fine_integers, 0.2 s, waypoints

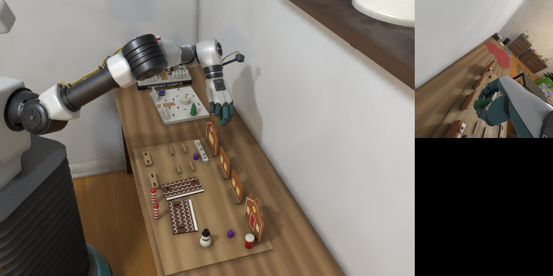R 396 -605 206, -2 0 -100, -77 -63 1, 15, tips 15 31 124, 23 62 125, 6 61 125, -10 43 56, -22 42 51. Base. Camera -667 -889 955, 76 24 -60, 32 -95 3
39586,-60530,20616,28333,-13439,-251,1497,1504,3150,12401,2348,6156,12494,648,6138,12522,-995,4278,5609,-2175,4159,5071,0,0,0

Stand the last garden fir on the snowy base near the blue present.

39795,-60477,20567,28319,-13433,-266,24,1605,4425,12012,2244,5565,12303,621,5430,12217,-1007,4300,5593,-2138,4161,5063,4084,878,1054
